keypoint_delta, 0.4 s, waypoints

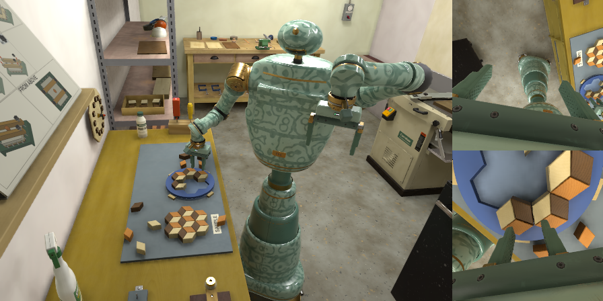R -106 853 1243, 0 100 0, -95 0 30, 43. L 311 433 757, 0 100 0, -92 0 39, 110. Base. Camera 935, 2 52 85, 100 -4 0

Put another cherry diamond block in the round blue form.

R505506578503500522498500479 L500500500 B500500500
